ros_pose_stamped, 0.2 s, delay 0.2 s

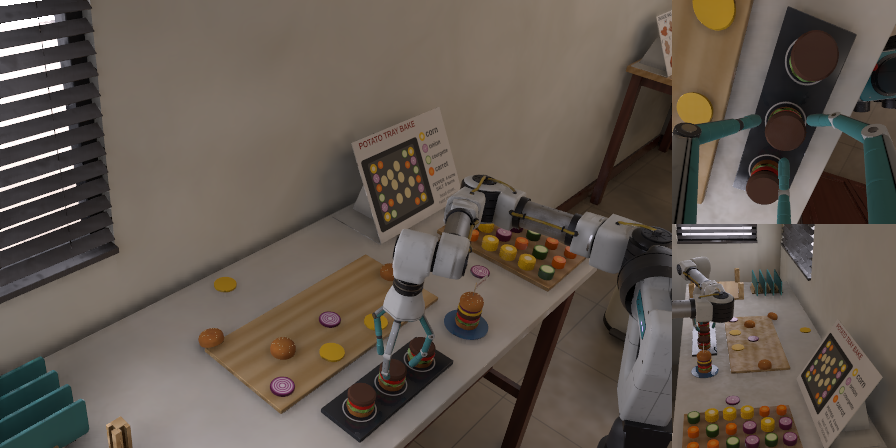R 522 18 72, 0 0 -100, -79 61 0, 68, tips 0 -41 199, 35 20 199, -35 20 199. Base. Camera 436 1120 1113, 18 -82 -54, -96 -27 9
pose: {position: {x: 0.5221, y: 0.0180, z: 0.0724}, orientation: {x: -0.443, y: 0.897, z: 0.001, w: 0.001}}
gripper: {position: 0.0684}
thumb: {thumb_x: 0.0000, thumb_y: -0.0406, thumb_z: 0.1993}
index: {index_x: 0.0350, index_y: 0.0203, index_z: 0.1994}
middle: {middle_x: -0.0353, middle_y: 0.0203, middle_z: 0.1992}
base: {forward: 0.0000, left: 0.0000, turn_left: 0.000}

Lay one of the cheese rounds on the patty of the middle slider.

pose: {position: {x: 0.5933, y: -0.0018, z: 0.0937}, orientation: {x: -0.443, y: 0.896, z: 0.001, w: 0.000}}
gripper: {position: 0.0687}
thumb: {thumb_x: 0.0000, thumb_y: -0.0410, thumb_z: 0.1993}
index: {index_x: 0.0348, index_y: 0.0202, index_z: 0.1995}
middle: {middle_x: -0.0355, middle_y: 0.0206, middle_z: 0.1993}
base: {forward: 0.0000, left: -0.0001, turn_left: 0.000}
